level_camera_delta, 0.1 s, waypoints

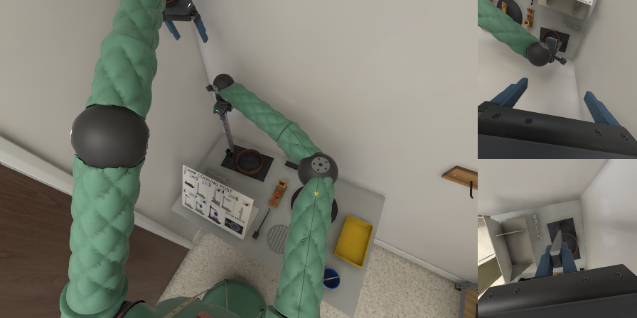R -162 800 713, -17 98 8, 44 1 90, 16. L -212 410 737, 15 98 11, -90 9 43, 110. Base. Camera 1222, -9 86 50, 99 11 0

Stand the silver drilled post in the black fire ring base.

R476500518500500500484 L499500500500500500500 B500500500
